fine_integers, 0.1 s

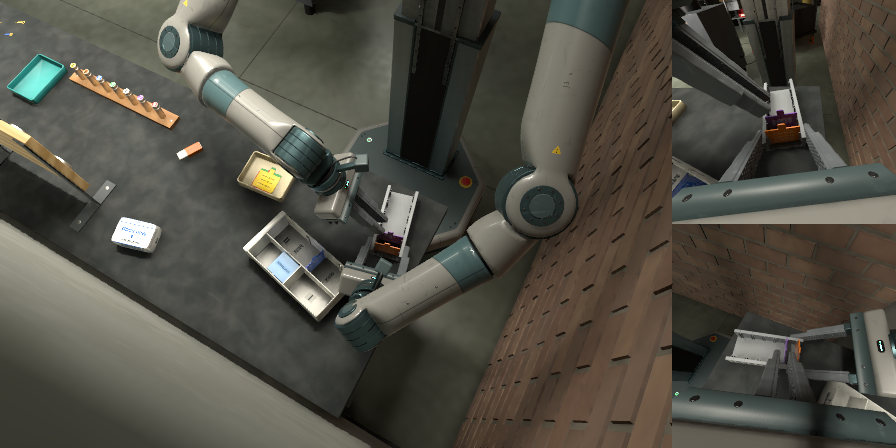R 465 114 930, -11 54 -84, 98 22 1, 15. L 486 147 870, -76 -17 -63, -22 98 0, 69. Camera 799 272 1824, -30 -24 -92, -49 87 -7
46510,11390,93044,-16497,-20753,-5089,1501,48614,14665,87046,2502,-22391,1224,6908

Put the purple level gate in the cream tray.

46240,13783,90940,-16471,-20647,-4989,1501,48602,14701,87042,2495,-22403,1227,5929
